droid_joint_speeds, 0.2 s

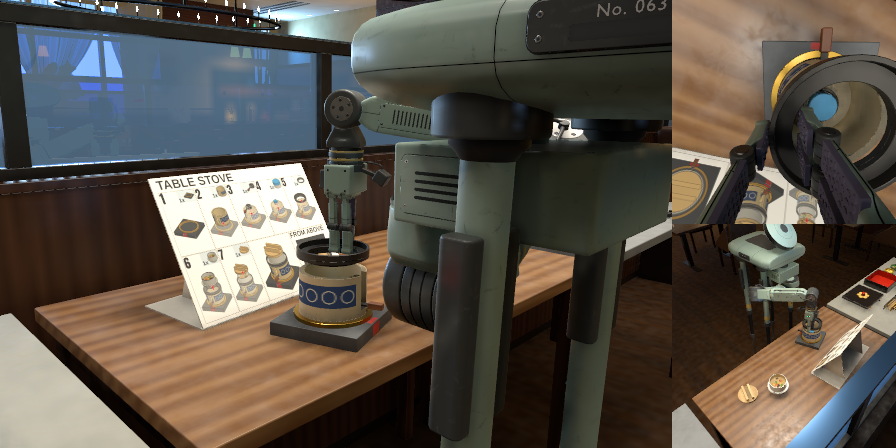R joints 91 111 -70 114 118 -98 9, 577 -187 151, 0 1 -100, -35 94 1, 25. Torso joints 550. Base. Camera -129 528 396, 70 -68 -21, -70 -72 0

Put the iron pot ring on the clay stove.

[0.00, -0.07, -0.07, 0.08, -0.08, 0.06, 0.03, 0.99, 0.000, 0.000, 0.000, 0.00]
